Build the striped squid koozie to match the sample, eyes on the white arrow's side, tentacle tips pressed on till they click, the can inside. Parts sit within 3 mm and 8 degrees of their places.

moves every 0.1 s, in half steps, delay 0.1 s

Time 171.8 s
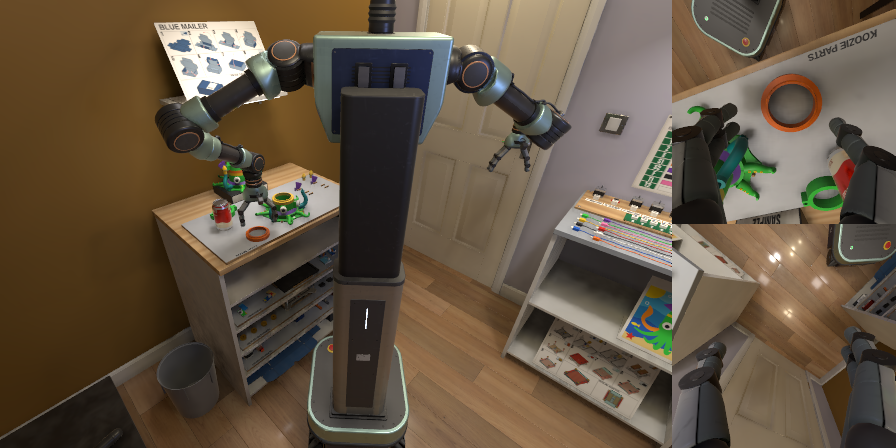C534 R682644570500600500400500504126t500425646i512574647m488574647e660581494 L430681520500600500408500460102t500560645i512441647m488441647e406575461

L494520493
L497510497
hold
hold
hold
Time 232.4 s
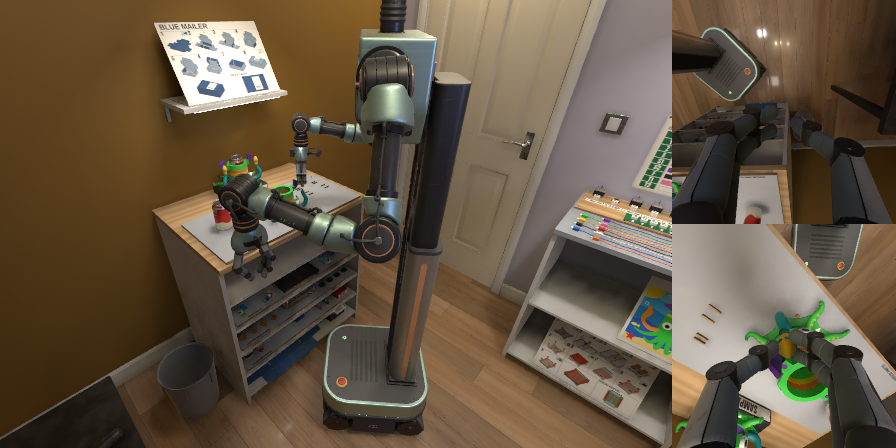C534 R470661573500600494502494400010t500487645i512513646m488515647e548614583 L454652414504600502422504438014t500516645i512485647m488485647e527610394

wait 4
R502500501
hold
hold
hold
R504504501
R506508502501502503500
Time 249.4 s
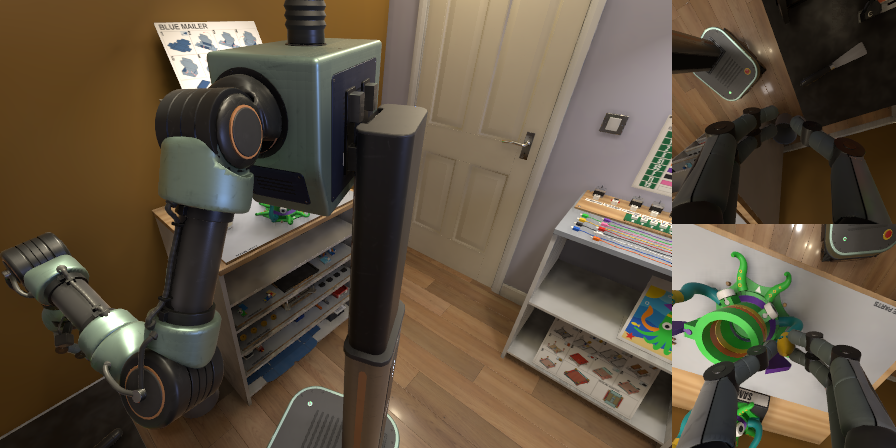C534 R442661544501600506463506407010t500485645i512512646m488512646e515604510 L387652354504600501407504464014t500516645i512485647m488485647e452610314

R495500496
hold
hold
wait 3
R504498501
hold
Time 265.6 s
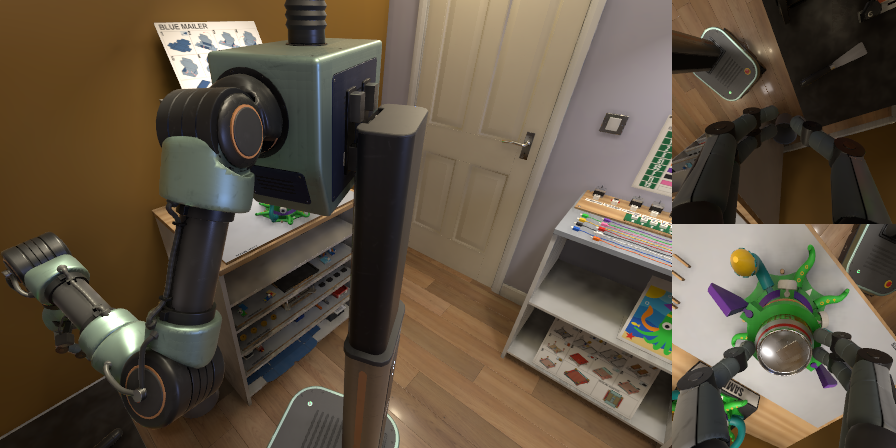C534 R449664564499600500501500400064t500459645i512540646m488540647e515596519 L387652354504600501407504464014t500516645i512485647m488485647e452610314

R503480499
R501460498t500499500
R501440496
R503424497
R503416497
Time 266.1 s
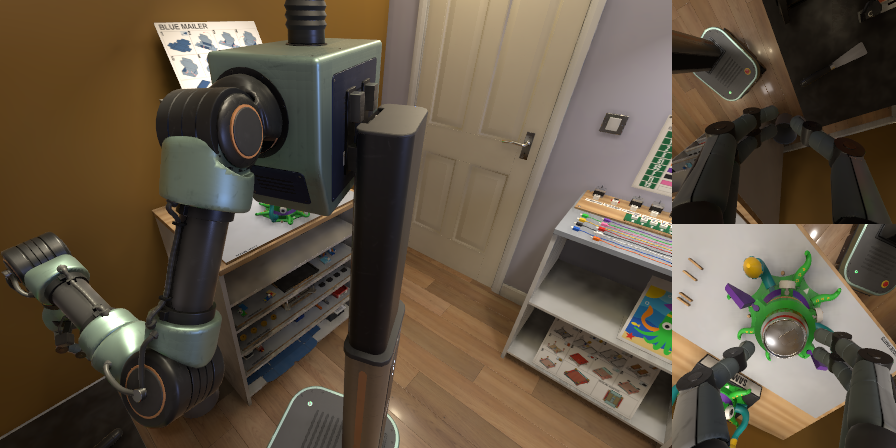C534 R449652564499600500501500400065t500458645i512541646m488541646e518590523 L387652354504600501407504464014t500516645i512485647m488485647e452610314

R503424499
R501440498
R501460498
R503476499
R501488498
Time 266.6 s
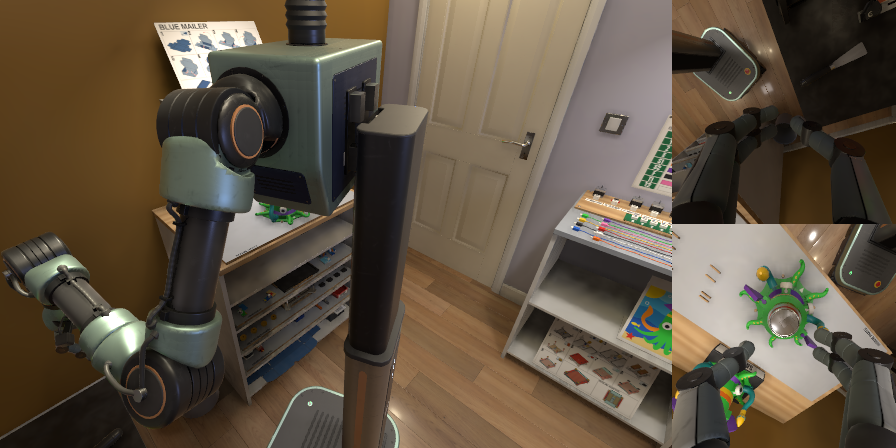C534 R449638564499600500501500400065t500458645i512541646m488541646e521583528 L387652354504600501407504464014t500516645i512485647m488485647e452610314

R501494498
hold
hold
R503498499
hold
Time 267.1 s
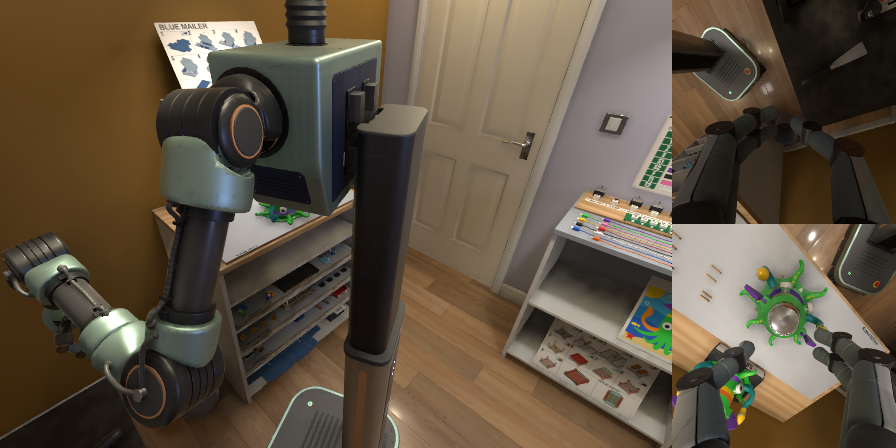C534 R449638564499600500501500400065t500458645i512541646m488541646e521583528 L387652354504600501407504464014t500516645i512485647m488485647e452610314

hold
hold
hold
hold
hold
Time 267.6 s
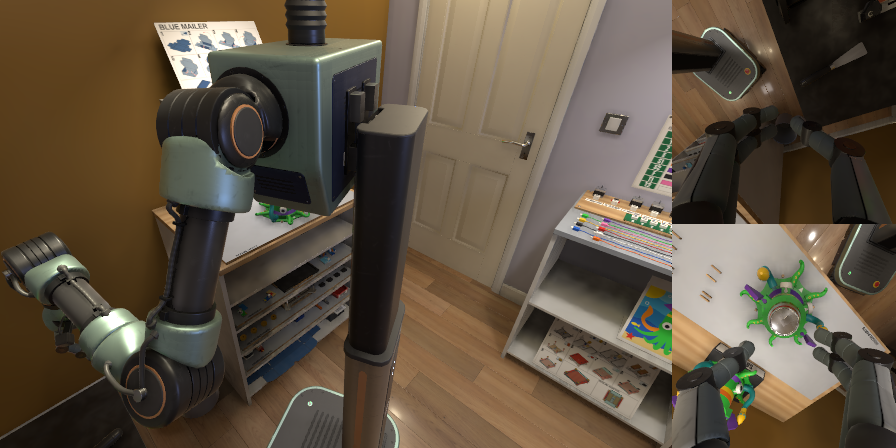C534 R449638564499600500501500400065t500458645i512541646m488541646e521583528 L387652354504600501407504464014t500516645i512485647m488485647e452610314

done
